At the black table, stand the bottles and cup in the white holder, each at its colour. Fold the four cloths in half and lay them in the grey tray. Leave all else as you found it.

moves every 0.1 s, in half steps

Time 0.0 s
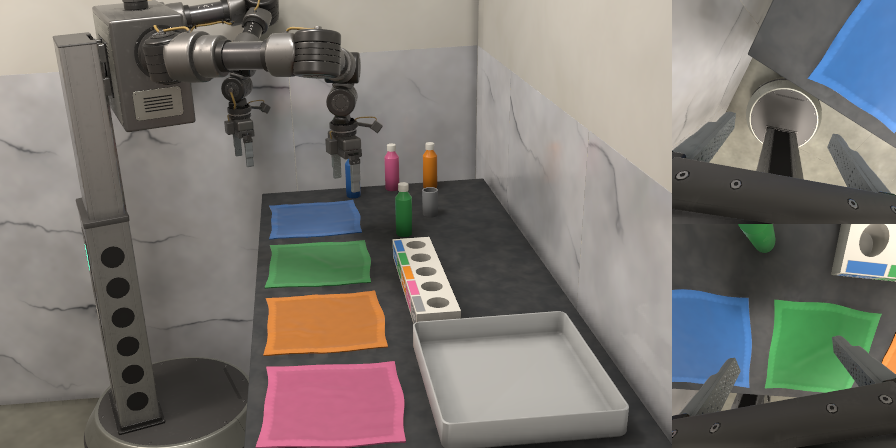C522 R494665734500600500539500408110e483572680 L419672816500600500539500408110e437567862

hold
B500500498
B500500492
B500500484
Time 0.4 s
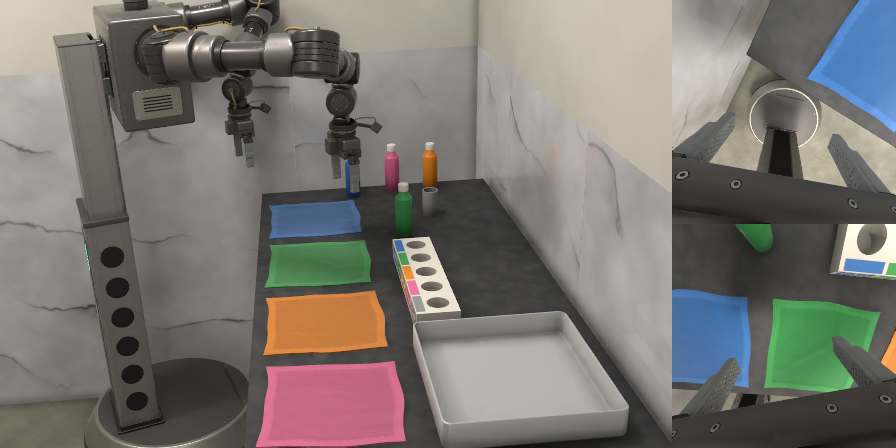C522 R494665733500600500538500407110e483572679 L419672816500600500538500407110e437567862

B500500476
R499500496 B500500468
B500500460
B500500453
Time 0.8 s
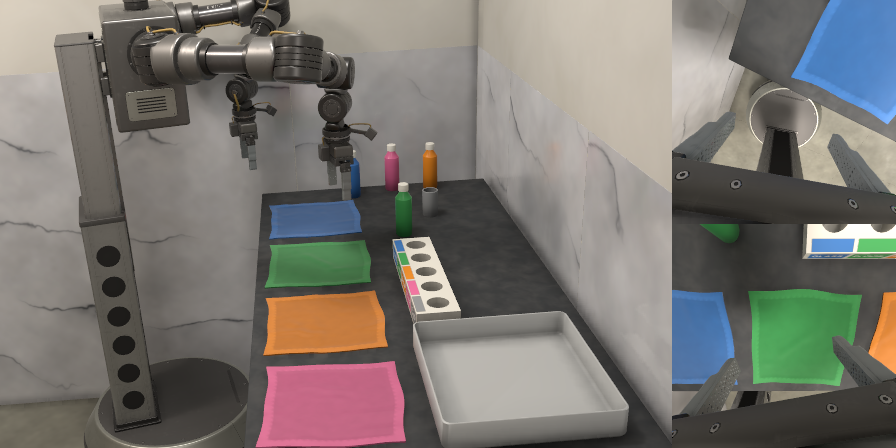C522 R489665718500600500528500404110e474572668 L424672808500600500528500404110e445567854

B500500447
B500500440
L501500498 B500500434
R499500498 B500500429
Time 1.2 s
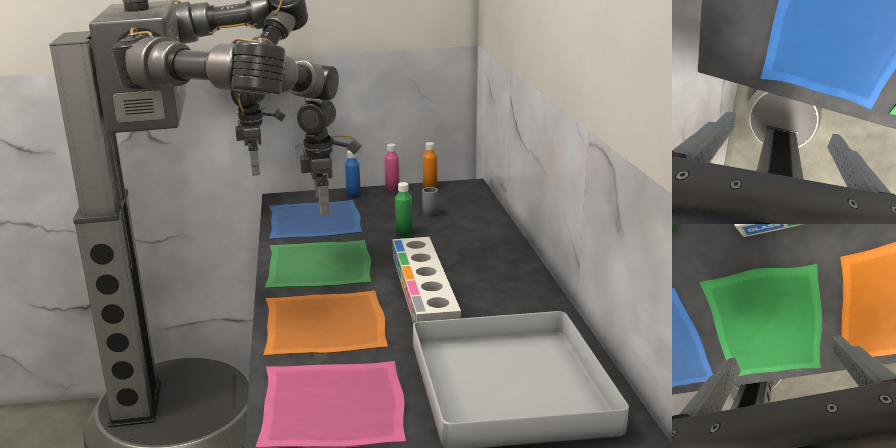C522 R480665699500600500513500401110e455572649 L429673797500600500513500401110e458567838

B500500425
B500500421
B500500418
B500500416
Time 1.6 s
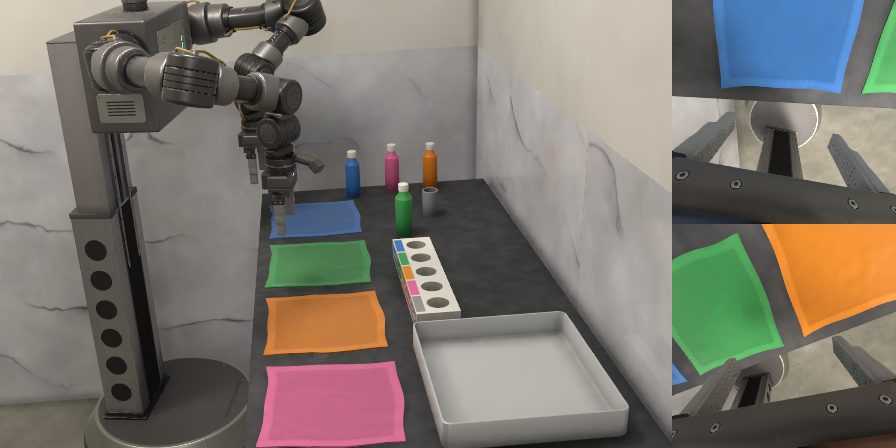C522 R457665668500600500487500401110e425572629 L434673777500600500487500401110e471567812

B500500415
B500500414
B500500414
B500500413
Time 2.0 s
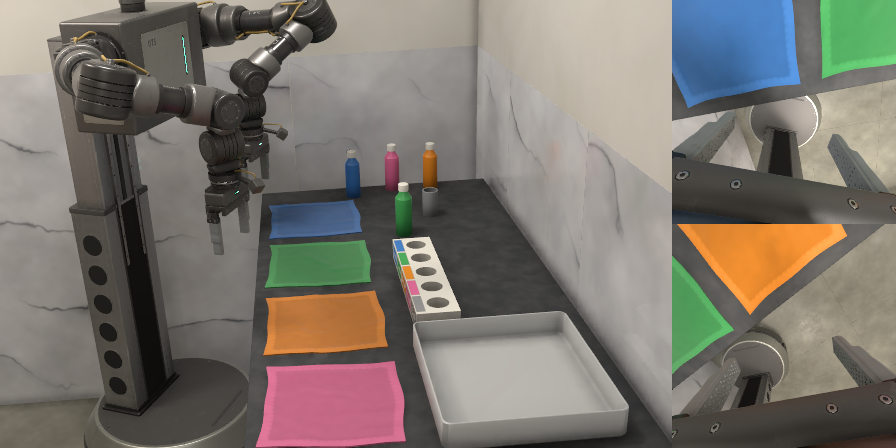C522 R429665646500600500463500407110e388572616 L433673757500600500463500407110e478567782

B500500414
B500500417
B500500421
B500500423
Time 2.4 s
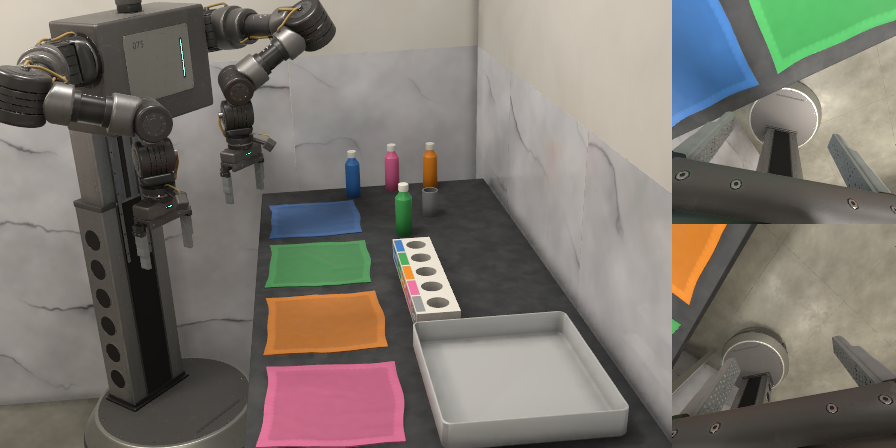C522 R398665632500600500442500419110e350572613 L428673739500600500442500419110e477567752

B500500428
B500500434
B500500441
B500500446
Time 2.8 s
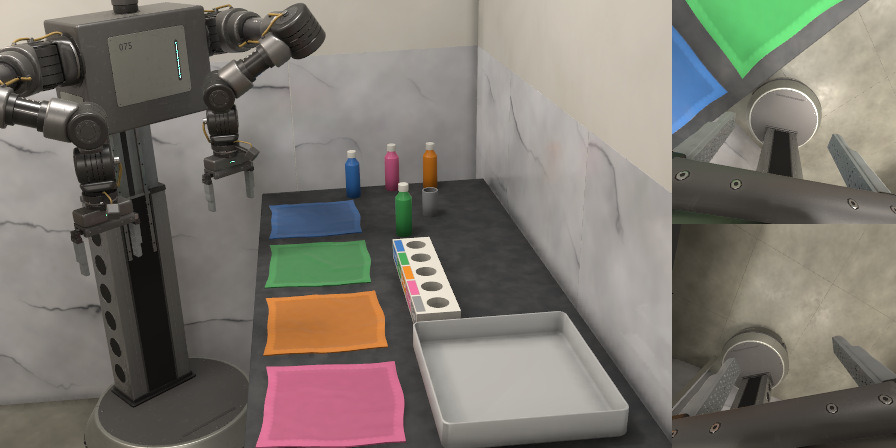C522 R371665626500600500428500431110e319572617 L421672726500600500428500431110e471567729

B500500452
B500500458
R502498501 B500500466
L501500502 B500500474
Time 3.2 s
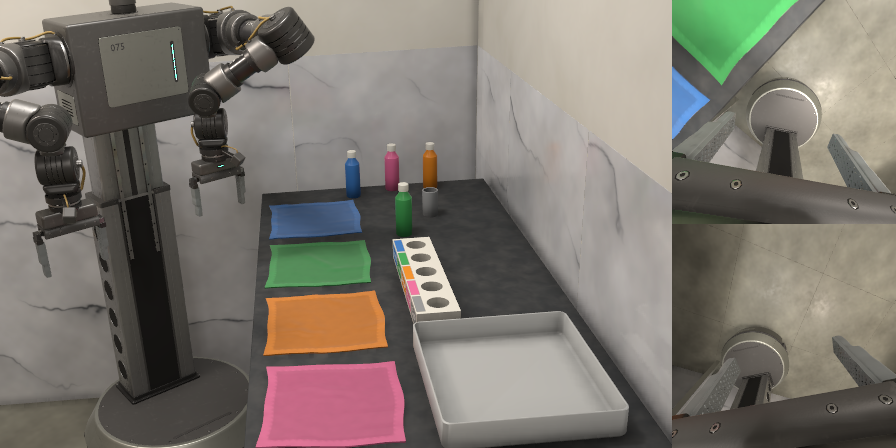C522 R354665625500600500420500440110e300572622 L415672719500600500420500440110e465567714

R504500501 B500500483
R506500502 B500500491
B502500497
B509500500
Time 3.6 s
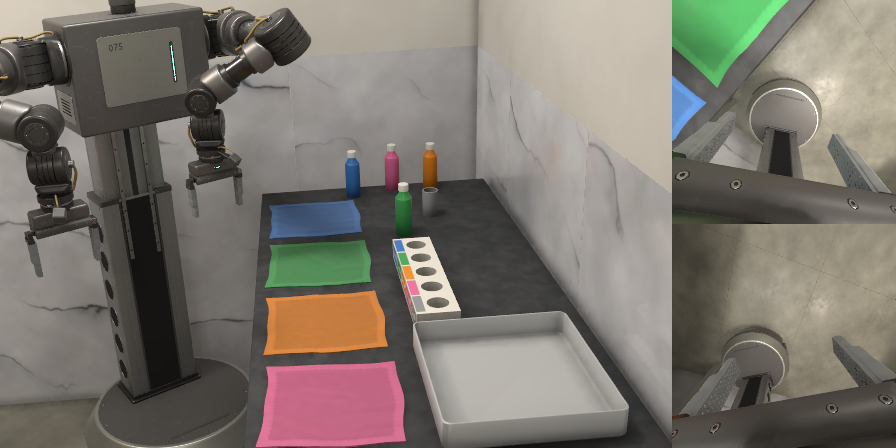C522 R352665625500600500419500442110e296572624 L414672717500600500419500442110e464567711

B519500500
R501502496 B529500500
B538500499
B546500499
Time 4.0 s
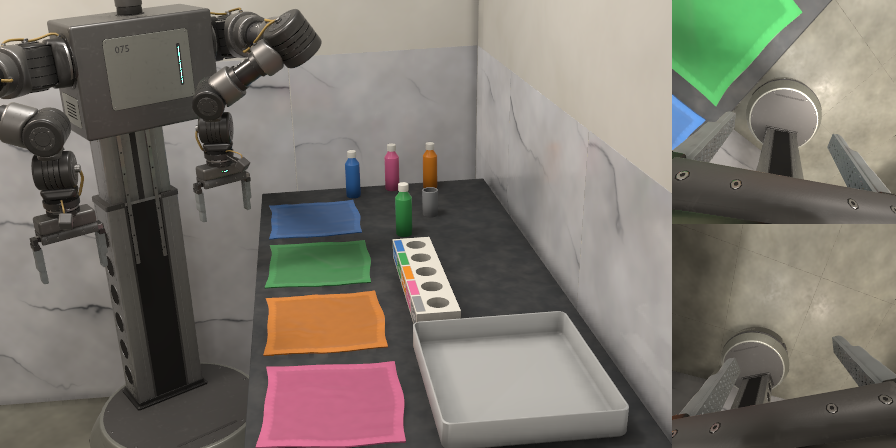C522 R359665615500600500419500442110e302572615 L422672706500600500419500442110e470567702

L502500499 B554500499
B560500499
B565500498
B569500498
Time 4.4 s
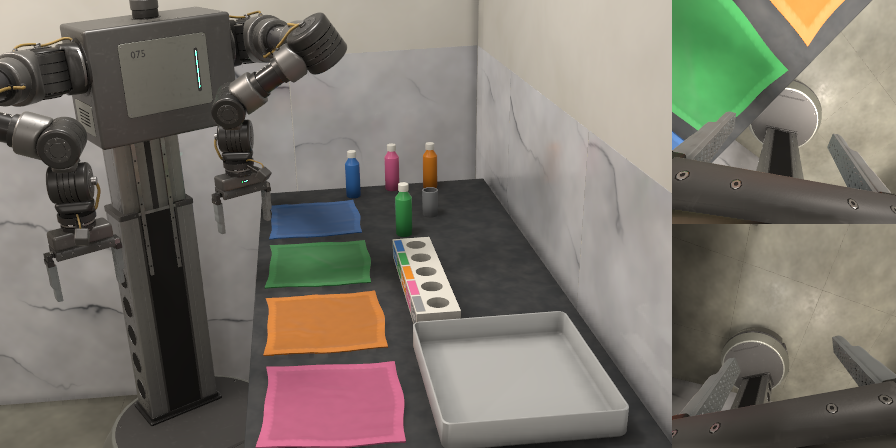C522 R373665594500600500418500442110e316572595 L437672685500600500418500442110e484567681

B570500498
B571500498
B570500497
B568500498
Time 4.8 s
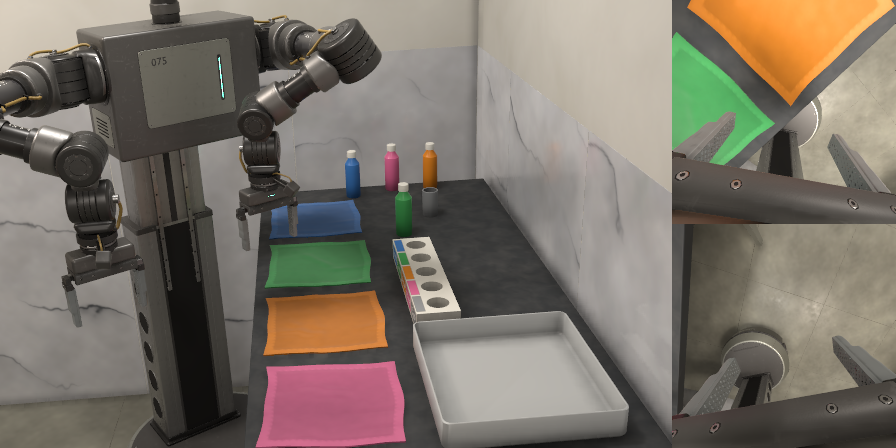C522 R388665572500600500418500443110e332572571 L452672663500600500418500442110e501567656

B564500498
B559500498
B554500498
B546500499
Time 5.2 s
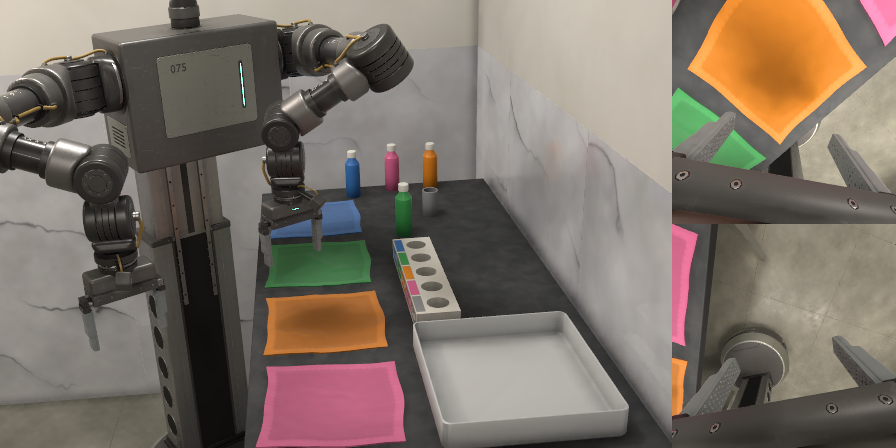C522 R403666549500600500418500443110e346572551 L467673640500600500418500443110e515567635

B537500499
B527500499
B517500499
B508500500
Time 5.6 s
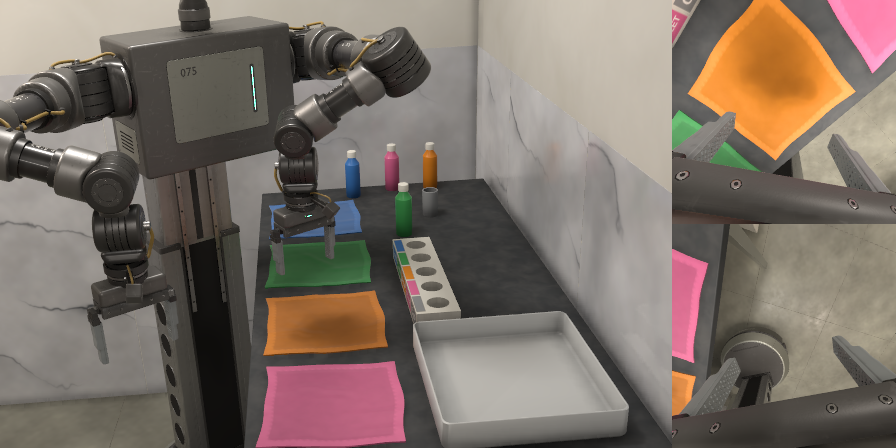C522 R409666541500600500418500443110e353572541 L473673631500600500418500443110e522567625

B502500506
B499500517
B500500532
R506500500 B500500545
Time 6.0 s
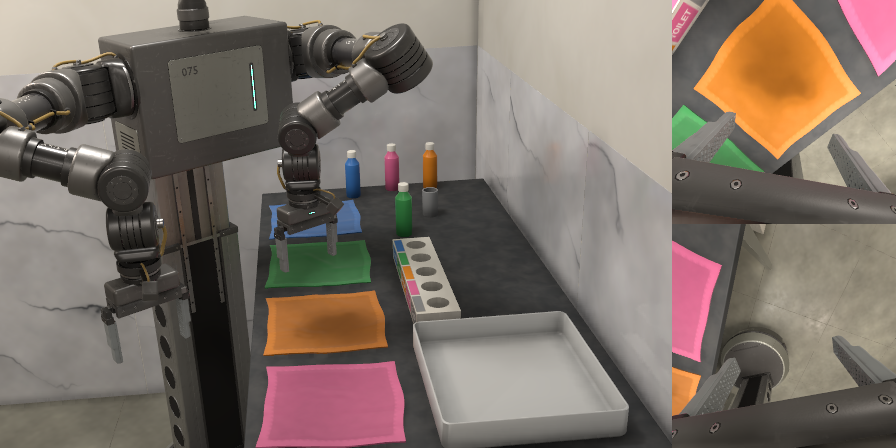C522 R416665541500600500421500438110e359572538 L476672635500600500421500438110e525567629

B500500556
B500500563
R501498502 L501500504 B500500571
B500500575
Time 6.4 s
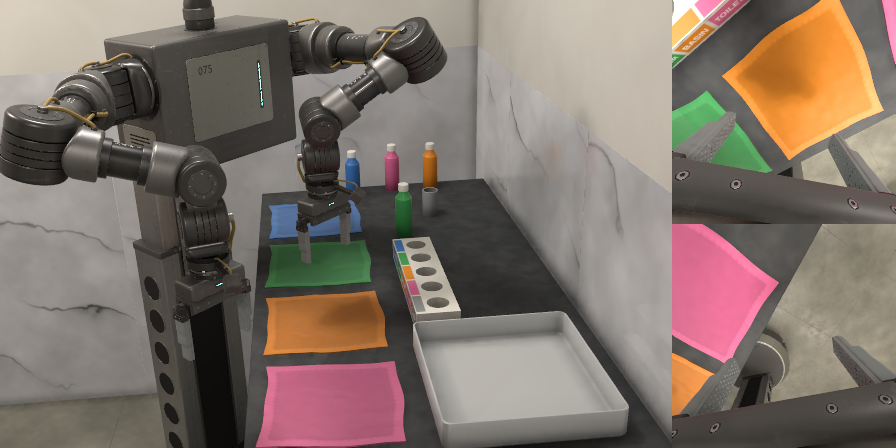C522 R445665544500600500434500425110e387572531 L484673648500600500434500425110e533567650

B500500578
B500500579
B500500576
B500500572
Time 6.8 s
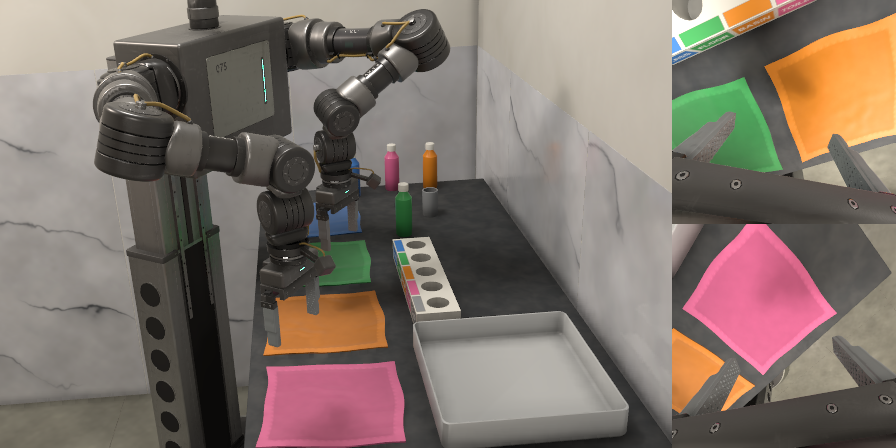C522 R476665555500600500453500412110e423572529 L491673665500600500453500412110e538567677

B500500564
L498498499 B500500555
B500500544
B500500532
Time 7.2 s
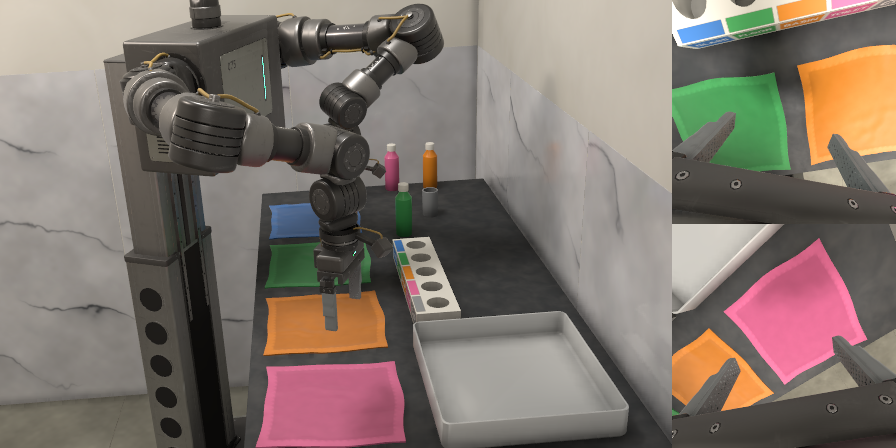C522 R495665566500600500467500406110e449572532 L493672677500600500467500406110e538567698

R497500497 L499500498 B500500518
hold
R495500496 L499500498
hold
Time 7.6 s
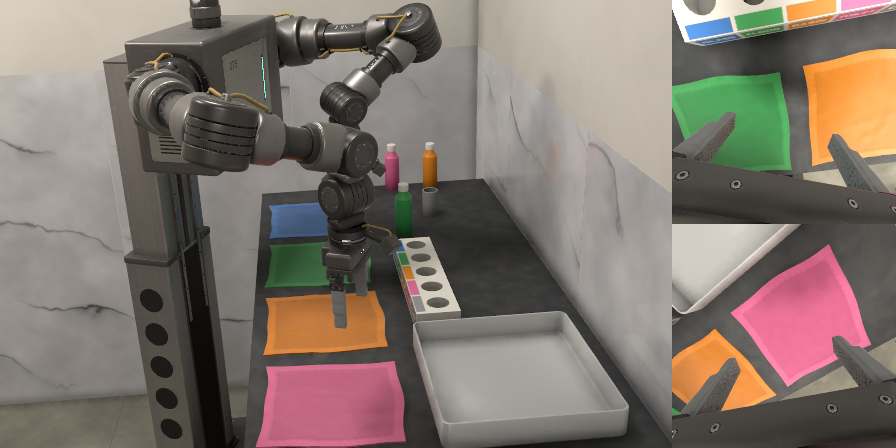C522 R497665567500600500469500405110e453572533 L493672678500600500469500405110e537567702

hold
hold
L503500509500494500500
L508500517500488500497
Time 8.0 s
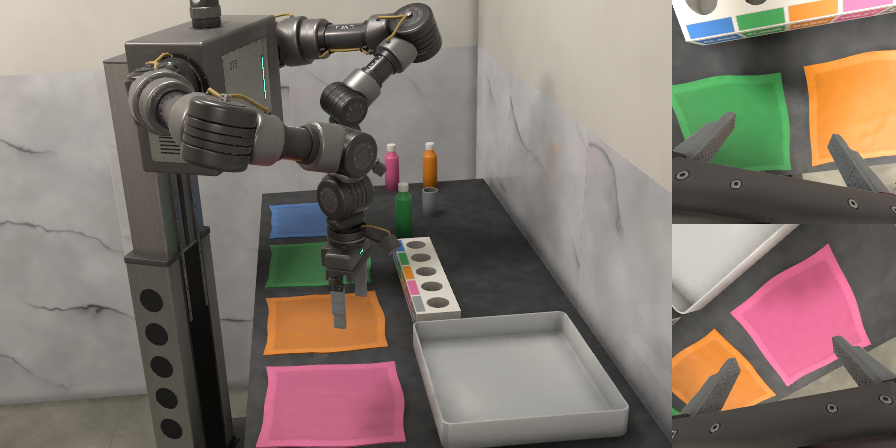C522 R497665567500600500469500405110e453572533 L494672679500600500471500404110e537567702

L513498527500480500500
L517498534500474500495
L523498542500468500500
L526498547500464500500
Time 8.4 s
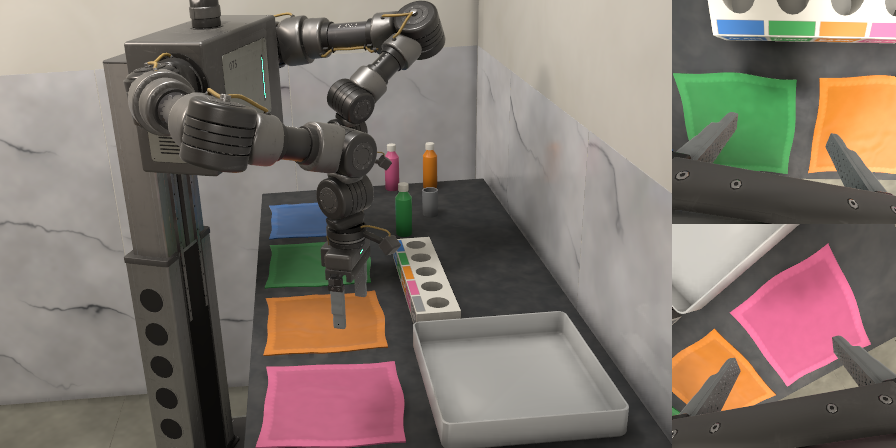C522 R497665567500600500469500405110e453572533 L497672686500600500489500401105e540567709

L525498549500464500500
L524498547500464500495
L524498547500464500500
L526498547500462500500e511488560
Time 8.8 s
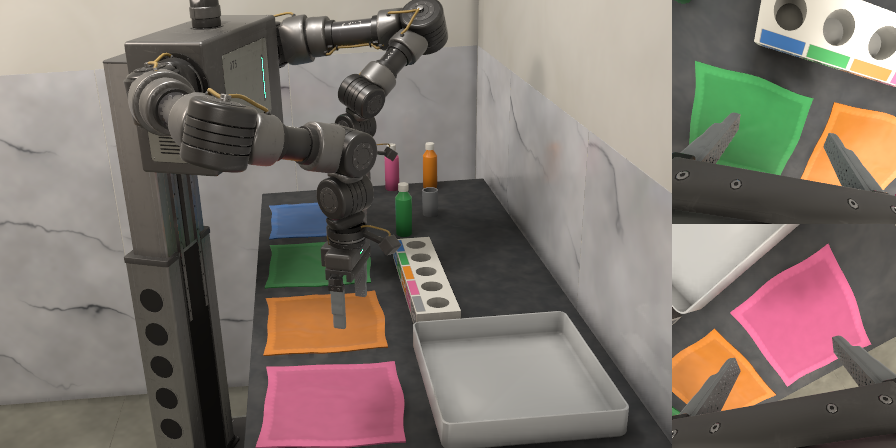C522 R497665567500600500469500405110e453572533 L502672695500600500515500401100e544567722

L523498549500464500500e509492561
L523498549500464500496e509504569
L524498547500464500500e508510578
L526498547500464500500e505510581
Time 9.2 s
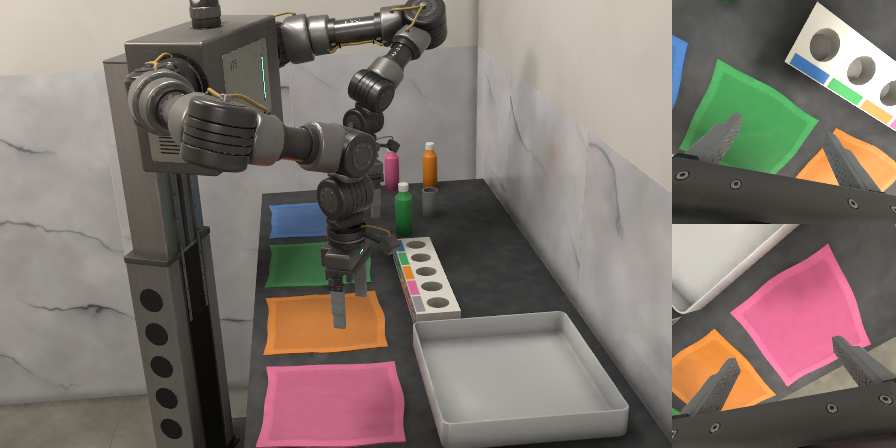C522 R497665567500600500469500405110e453572533 L507671705500600500539500408096e546567736

L525498549500464500500e501510582
L524498547500464500495e497514580
L524498547500462500500e493512579
L525498549500464500500e489510578
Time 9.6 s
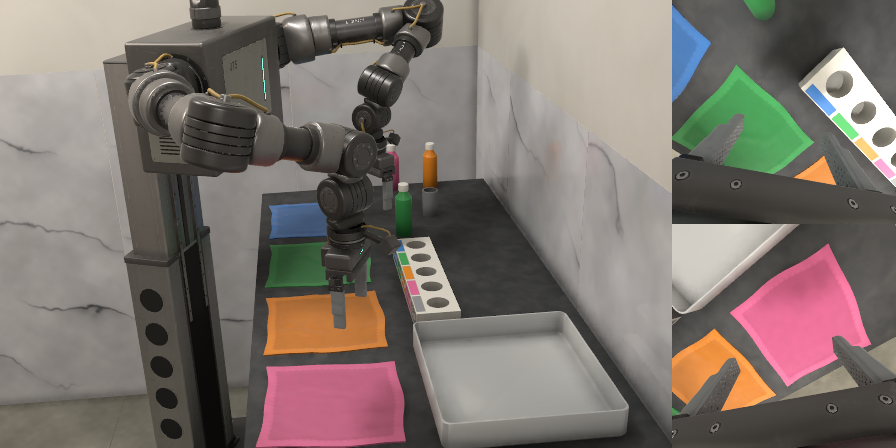C522 R497665567500600500469500405110e453573533 L512671714500600500561500421091e545569752

L525496549500464500500e486502581
L526498547500464500496e484500576
L524498547500464500500e480510575
L524498547500464500500e476514581
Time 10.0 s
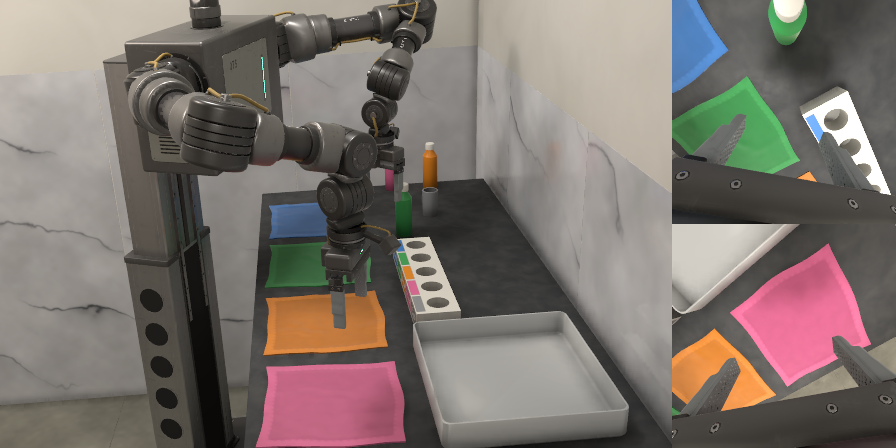C522 R497665567500600500469500405110e453572533 L517670724500600499579500439087e542570769

L524498547500464500500e473512576
L525498549502462499495
L525498549501462498500
L524498547500464500500
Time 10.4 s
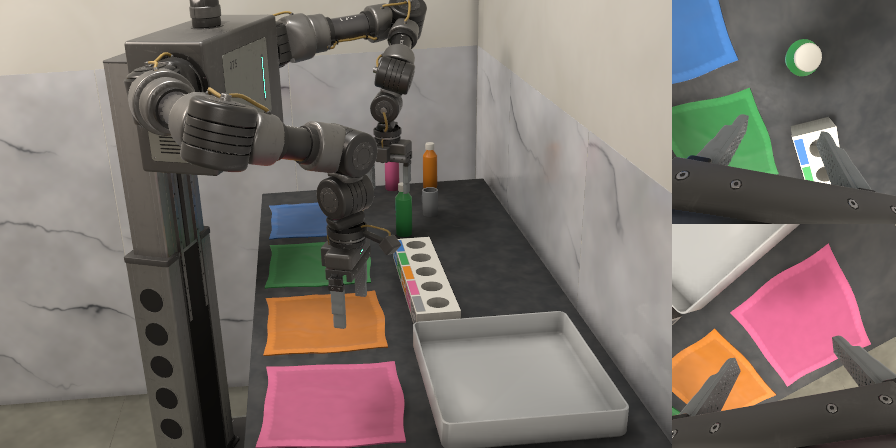C522 R497665567500600500469500405110e453572533 L522670733500600500592500461082e537571783

L524498547500464500500
L526498547500464500496
L526498547500464500500
L524498547500464500500
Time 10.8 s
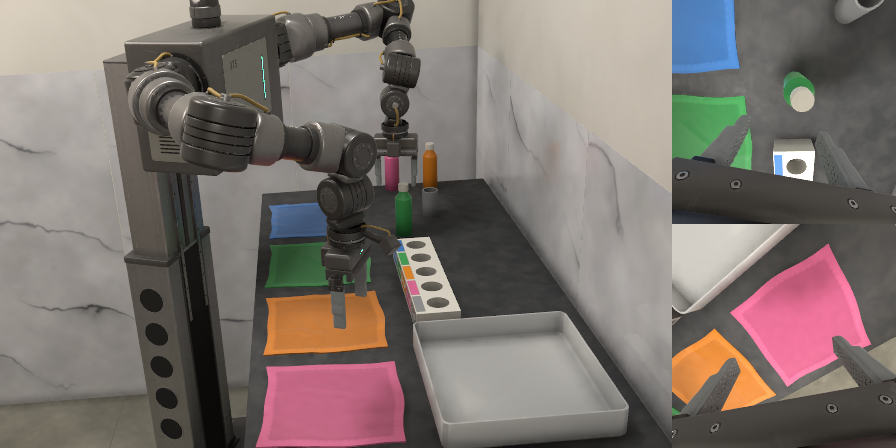C522 R497665567500600500469500405110e453572533 L527670743500600499599500485078e530571795

L522498544500468500500
L520498539500470500497e470510539
L516498530500476500500e474514532
L512500522500482500500
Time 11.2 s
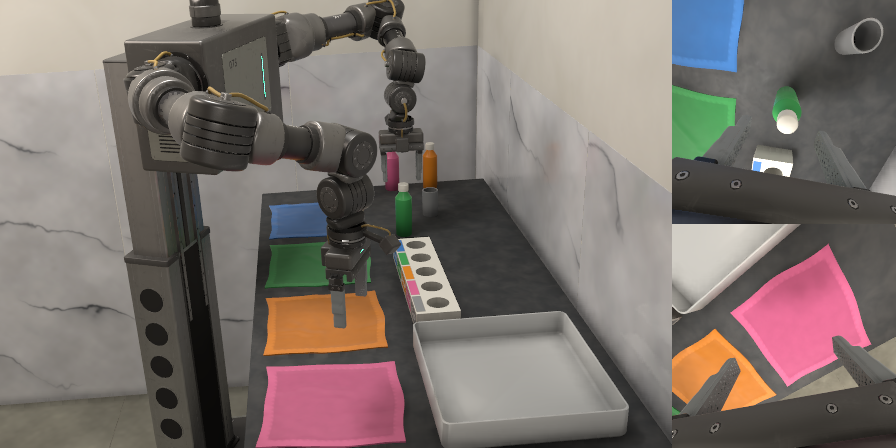C522 R497665567500600500469500405110e453572533 L531670750500600499600500505075e523572803

L506500514
hold
hold
hold
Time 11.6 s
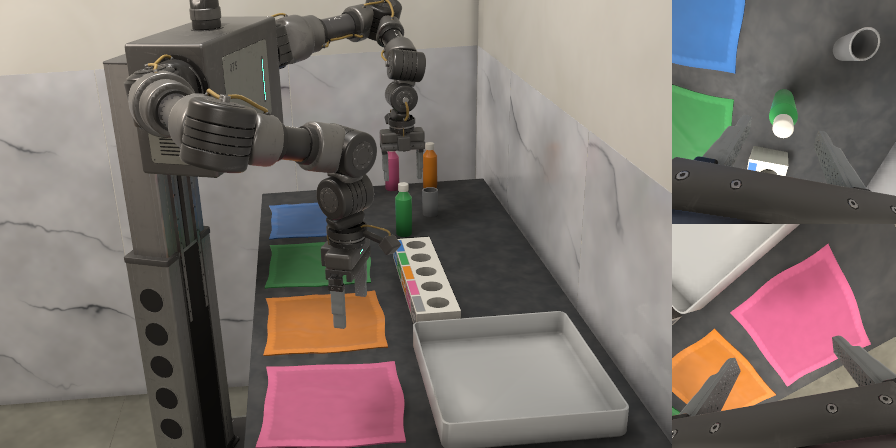C522 R497665567500600500469500405110e453573533 L531669751500600499600500507075e522573805

hold
L500512500
L500524500502500499495
L500538500
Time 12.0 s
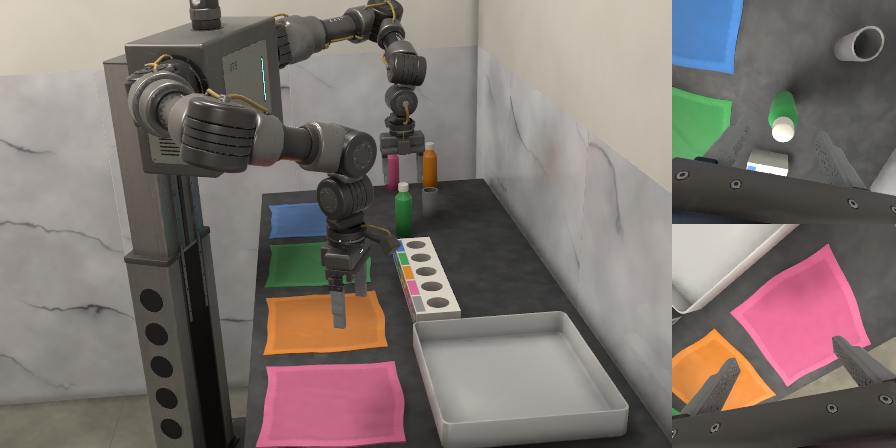C522 R497665567500600500469500405110e453573533 L531672751500600500600500507075e523574804

L499546498500500500492
L499558498
L498564499500498500497
L498562499
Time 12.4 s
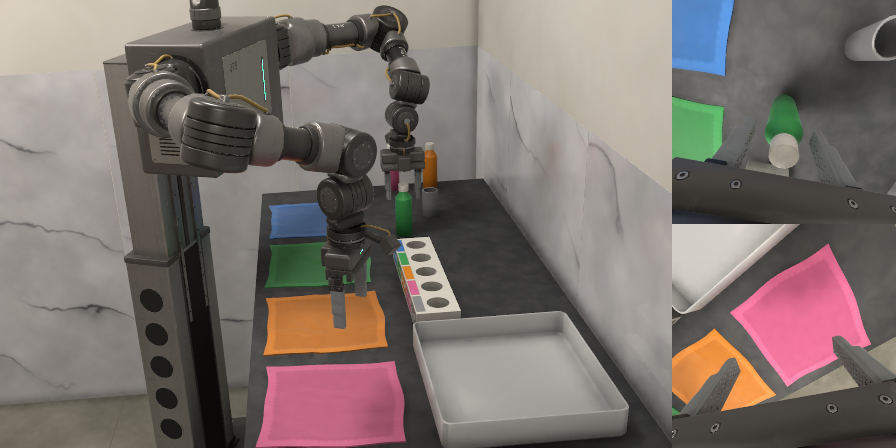C522 R497665567500600500469500405110e453573533 L531684751500600500600500508064e525580802

L498556499
L499544498
L498532499
L500516500
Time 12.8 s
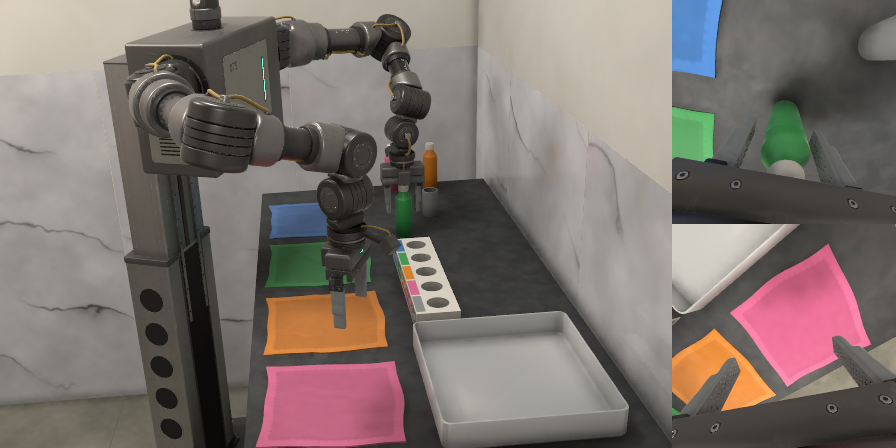C522 R497665567500600500469500405110e453573533 L531692751500600500600500508064e526586800

L500504500501500498497
L500498500500500500497
hold
L500500500500500500500
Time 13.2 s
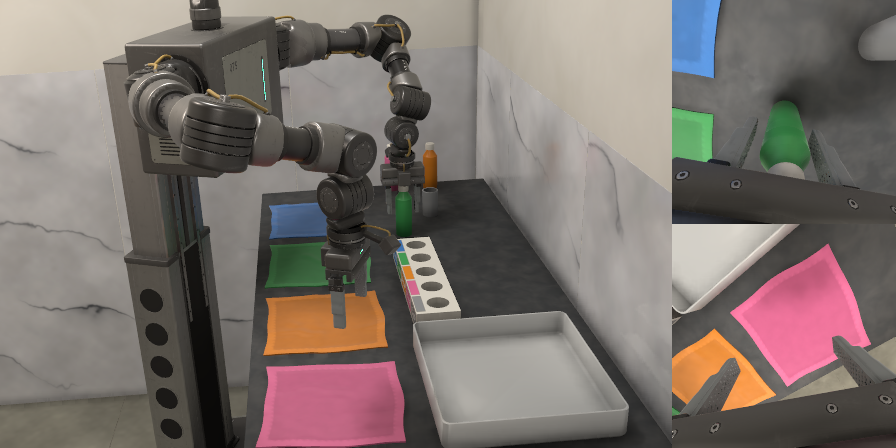C522 R497665567500600500469500405110e453573533 L531692751500600500600500508061e526586799

hold
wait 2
L500500500500500500497
hold
L500500500500500500497
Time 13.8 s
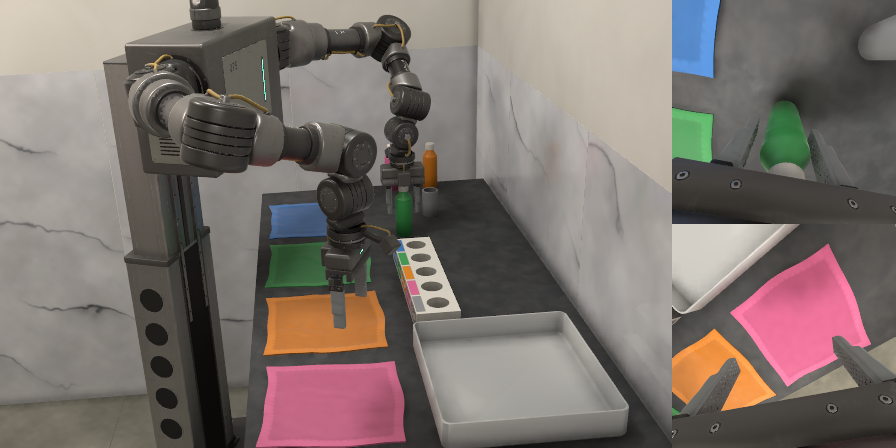C522 R497665567500600500469500405110e453573533 L531693751500600501600500508058e526587799

L500500500500500500497
L500500500500500500497
L500500500500500500497
L498500499500500500497
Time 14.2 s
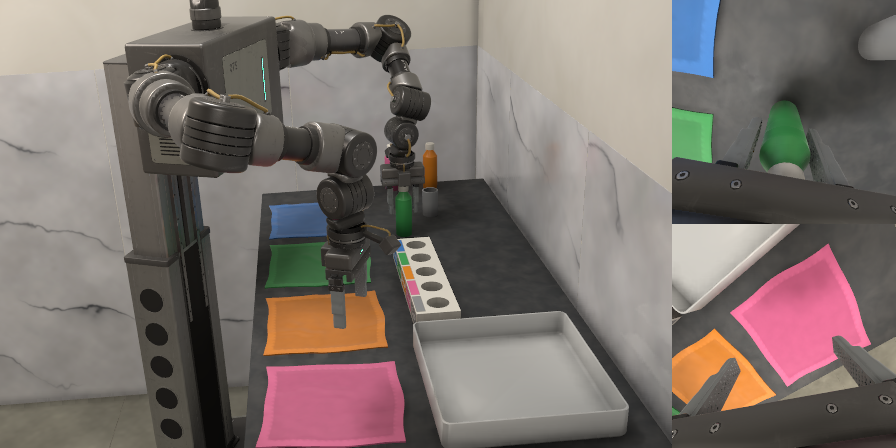C522 R497665567500600500469500405110e453573533 L531693750500600500600500508052e526587799

L498500499500500500497
L500500500500500500497
L500500500500500500497
L500498500500500500497
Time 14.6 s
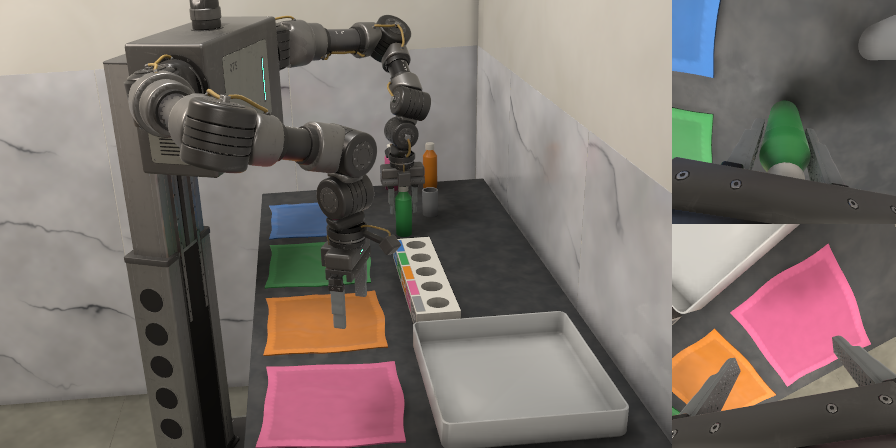C522 R497665567500600500469500405110e453573533 L531693750500600501600500508046e526587799

hold
L499500502500500500497
hold
L500500500500500500497
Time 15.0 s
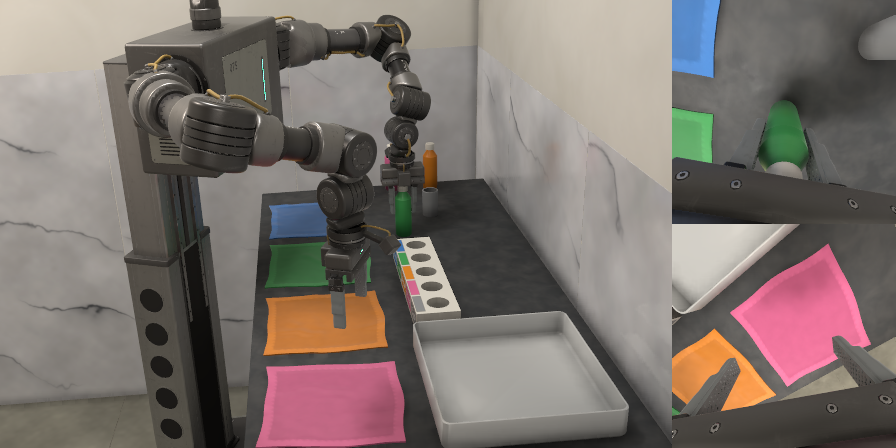C522 R497665567500600500469500405110e453573533 L531692750500600500600500508043e526587800

L500500500500500500497
L500500500500500500497
L500500500500500500497
L500500500500500500497
hold
L500500500500500500497
L500498500
L500484500
L498466499
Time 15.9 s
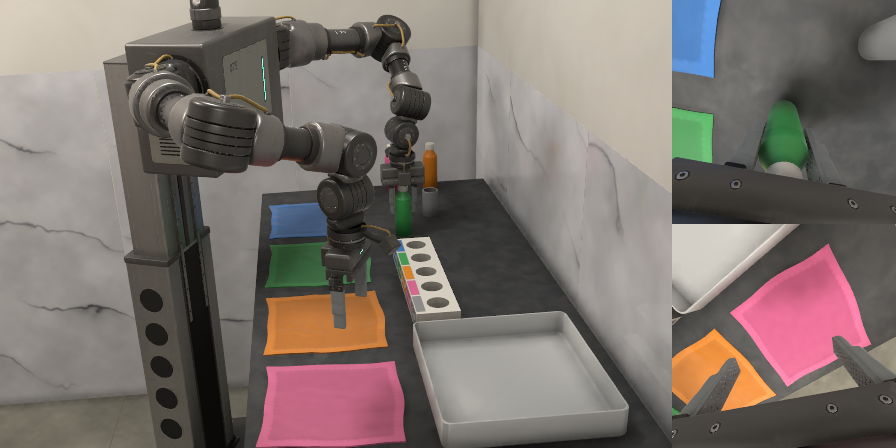C522 R497665567500600500469500405110e453573533 L531692751500600500600500508043e526586800

L499444496
L501428490
L503422470
L505428447
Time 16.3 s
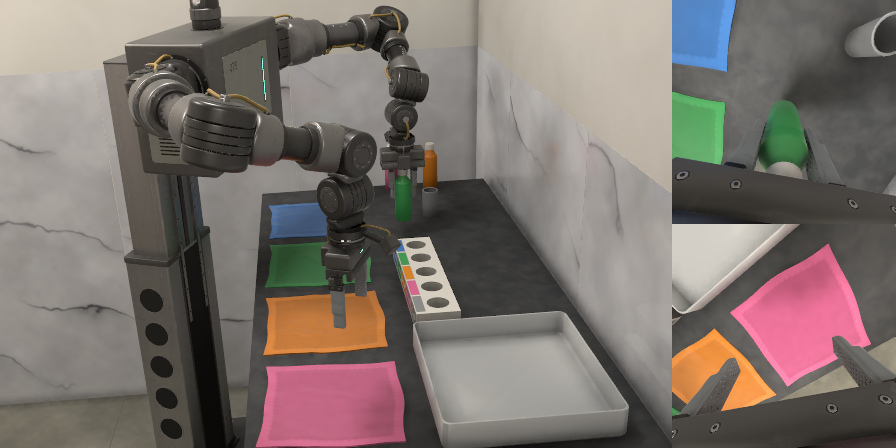C522 R497665567500600500469500405110e453573533 L531679748500600500600500508043e526579801

L506450423
L508472409
L509488398e560490395
L509496398e552490395
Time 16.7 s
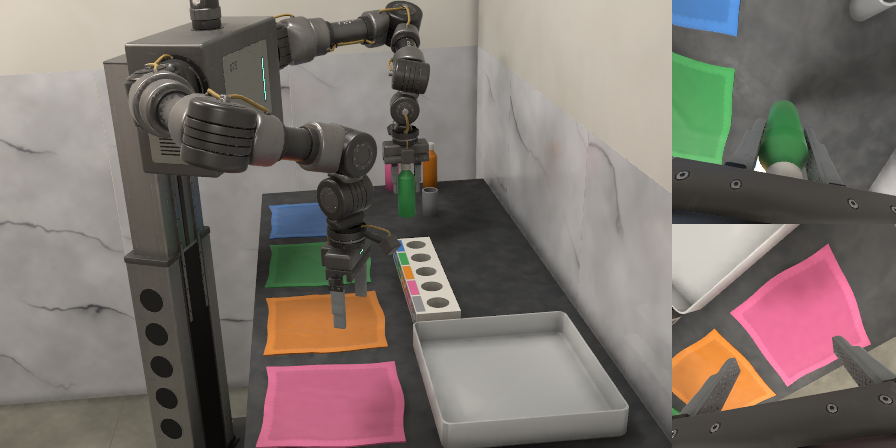C522 R497665567500600500469500405110e453572533 L533672731500600501600500508043e536575785

L509500398
L507502400
L507496398
L507498400
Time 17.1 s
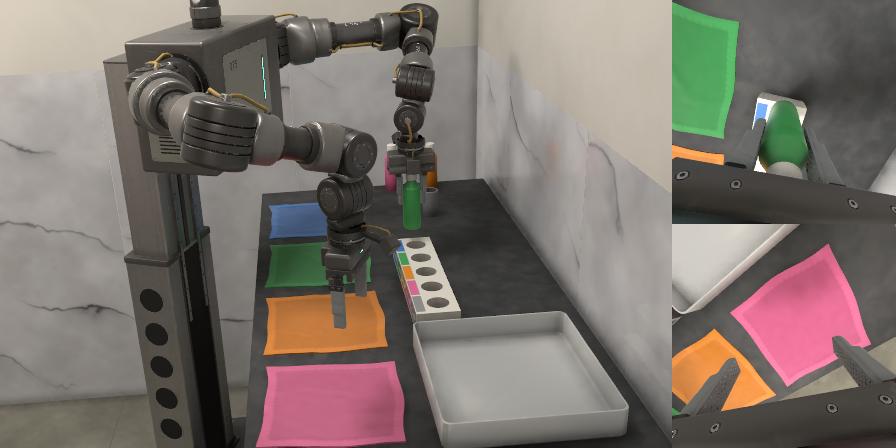C522 R497665567500600500469500405110e453572533 L534672711500600501600500508043e544575764

L509498400
L509500400
L508508409
L506518425e504512422
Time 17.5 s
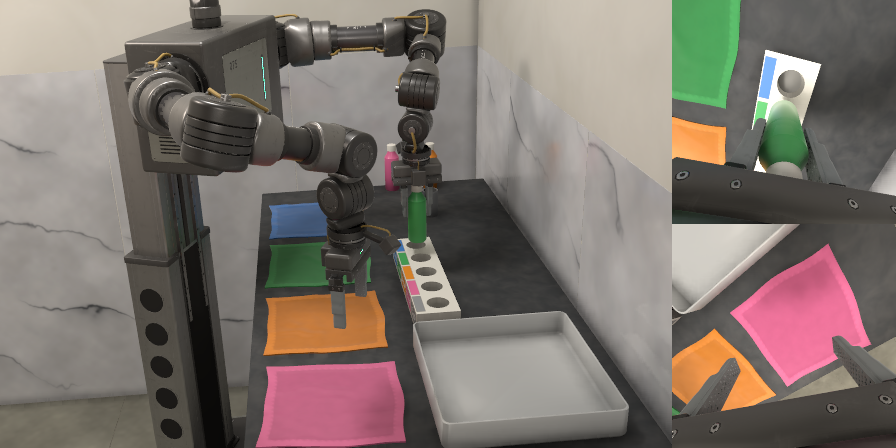C522 R497665567500600500469500405110e453572533 L536673692500600501600500508043e546577745

L504528451e501516446
L503530476498502499500
L500522494
hold
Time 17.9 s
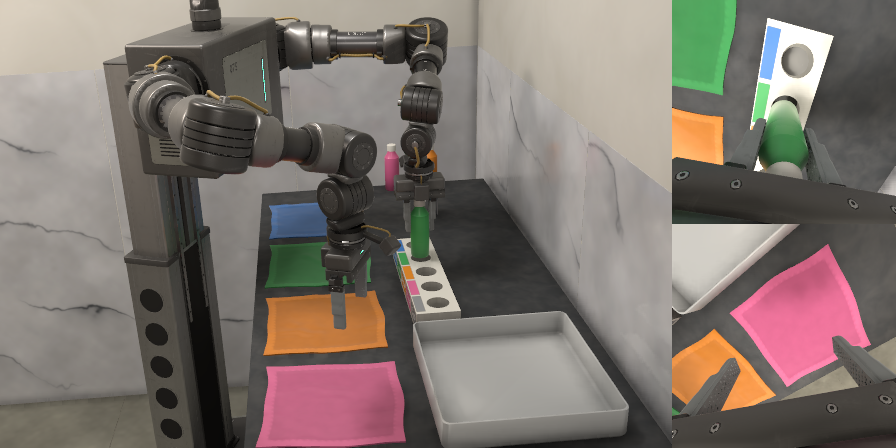C522 R497665566500600500469500405110e453573533 L537678685500600500600500507043e546580737

hold
hold
hold
L500502500
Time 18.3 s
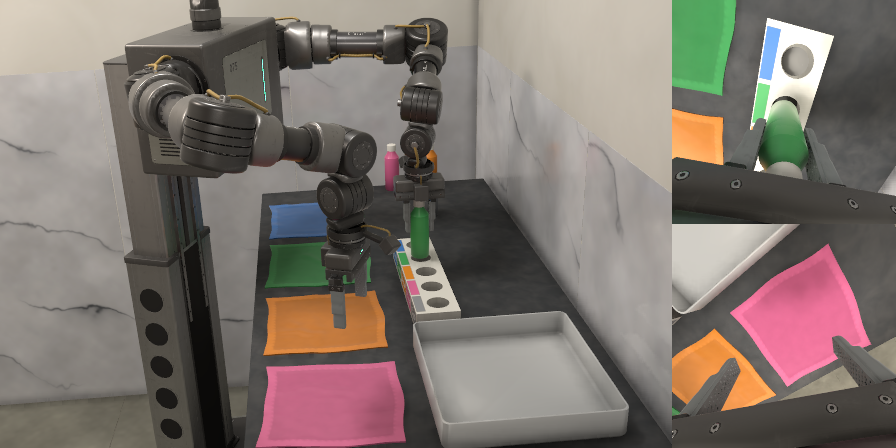C522 R497665567500600500469500405110e453573533 L537678685500600500600500507043e546580737

L501506502
L501510502
L501510502
L500510500
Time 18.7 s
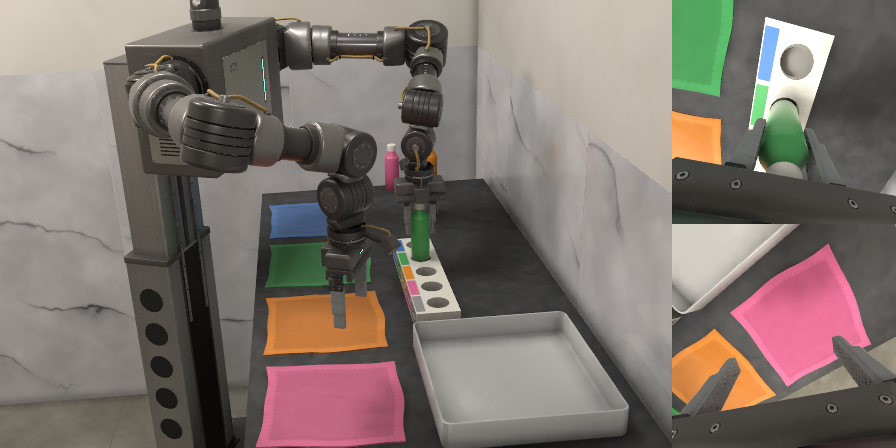C522 R497665567500600500469500405110e453573533 L537680685500600500600500507043e546582738

L500510500
L500512500
L500512500
L500512500
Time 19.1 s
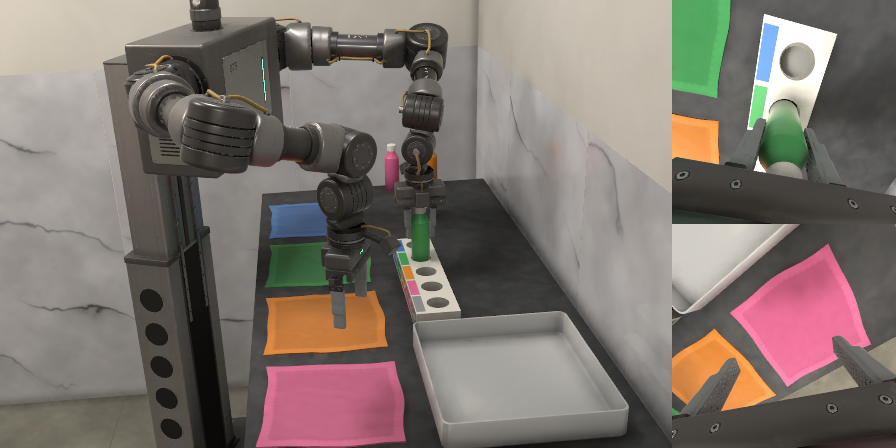C522 R497665567500600500469500405110e453573533 L537683685500600500600500507043e546584737

L499510502
L499510502
L500510500
L500512500
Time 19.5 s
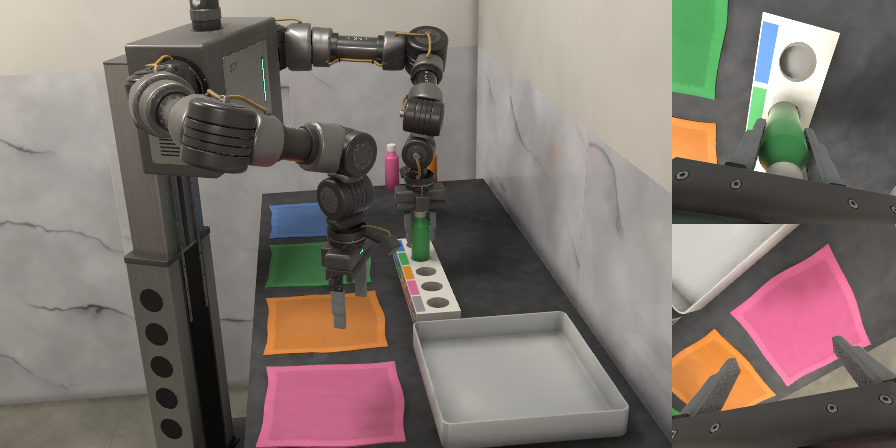C522 R497665567500600500469500405110e453573533 L537685685500600500600500507043e546585737

L500510500
L500510500
L498510499
L498512499
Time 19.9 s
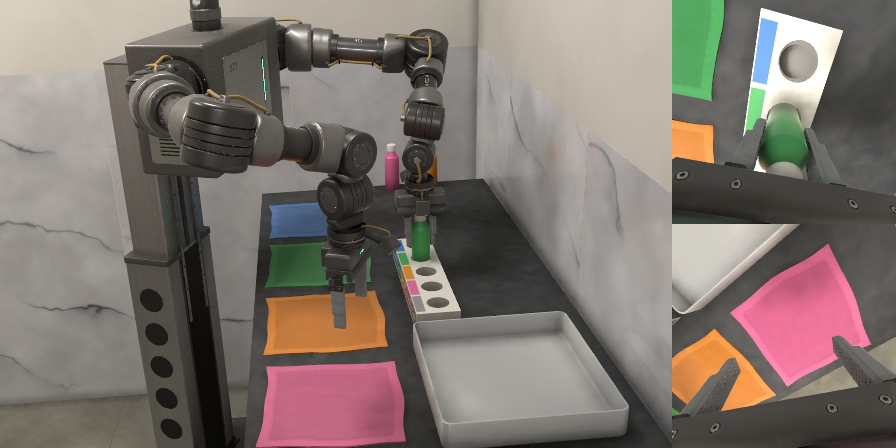C522 R497665567500600500469500405110e453573533 L537687685500600500600500507043e546587737

L500512500
L500510500
L499510502
L499510502
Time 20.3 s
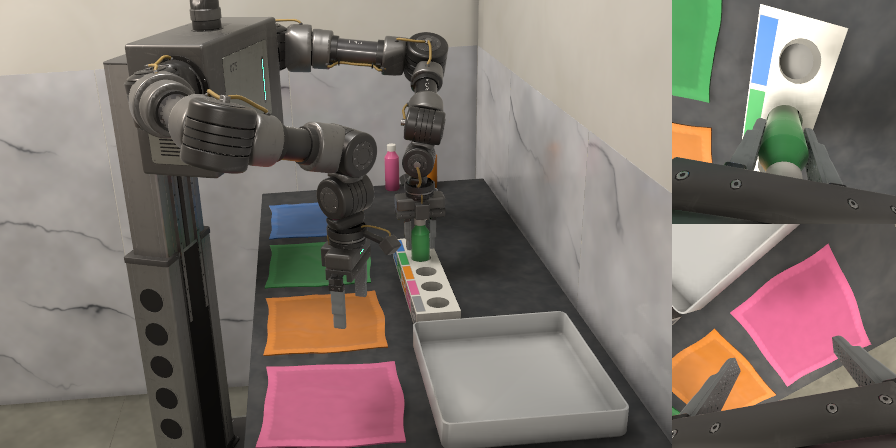C522 R497665567500600500469500405110e453573533 L537690685500600500600500507043e546589736

L500512500
L500512500
L500498500
hold
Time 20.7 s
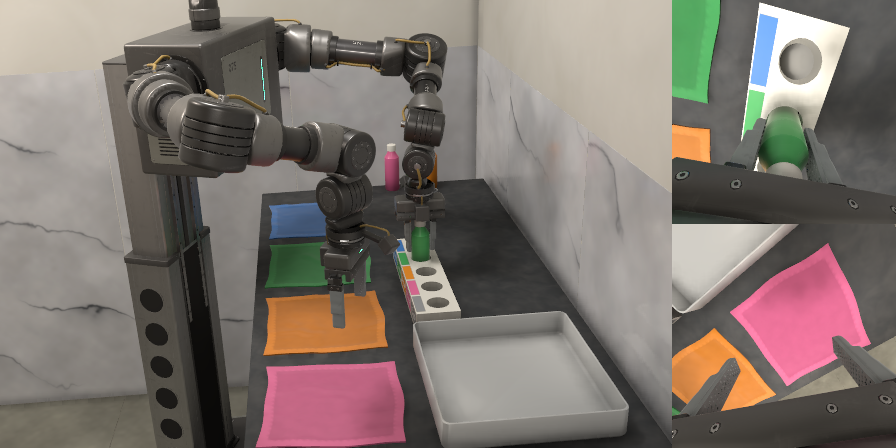C522 R496665567500600500469500405110e453573533 L537691685500600500600500507043e546590736

hold
hold
L498498501
hold
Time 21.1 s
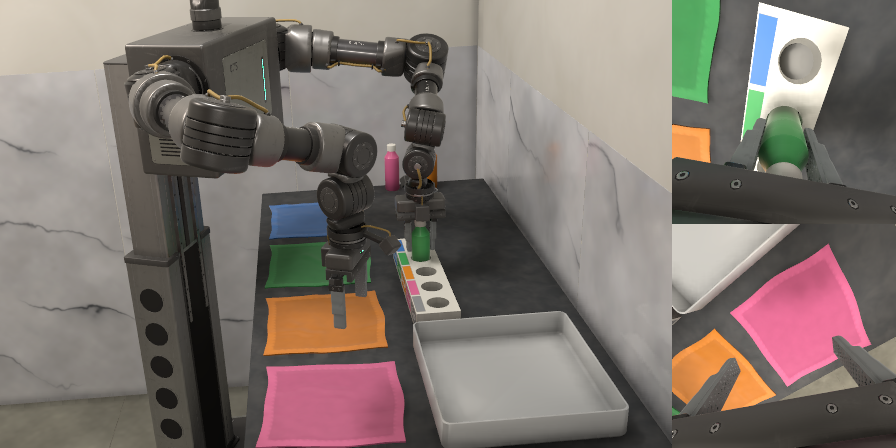C522 R497665567500600500469500405110e453573533 L537690685500600500600500507043e546590736

L499500502500500500521
hold
hold
hold
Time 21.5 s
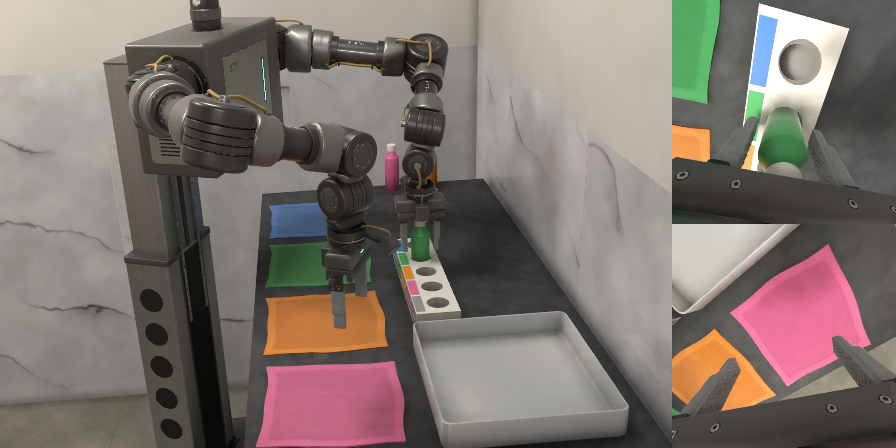C522 R497665567500600500469500405110e453573533 L537691685500600500600500507064e546590737

hold
hold
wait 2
L500482500
L501462498
